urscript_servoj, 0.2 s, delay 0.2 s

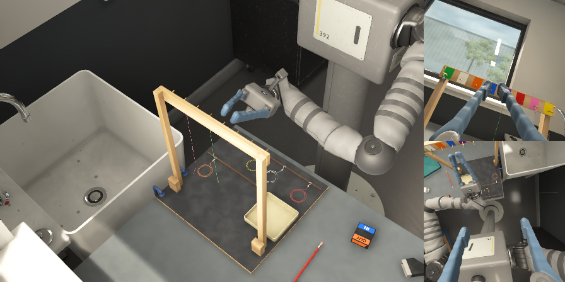R joints 151 32 -95 94 -92 144 -166, 316 -126 1396, 0 0 -100, 0 -100 0, 124. L joints 72 14 -95 115 82 136 -136, 567 -5 1197, 89 10 44, 1 -98 19, 15. Camera 1148 590 2097, -41 -49 -77, -69 72 -8
servoj([2.6269, 0.5498, -1.6507, 1.6394, -1.5986, 2.5185, -2.8911]) # right
rq_move(0) # right
servoj([1.2614, 0.2517, -1.6576, 2.0131, 1.4390, 2.3661, -2.3737]) # left
rq_move(223) # left

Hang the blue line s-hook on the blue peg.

servoj([2.6279, 0.5487, -1.6519, 1.6387, -1.5994, 2.5200, -2.8928]) # right
servoj([1.3057, 0.5594, -1.7220, 2.2358, 1.4656, 2.3269, -2.2525]) # left
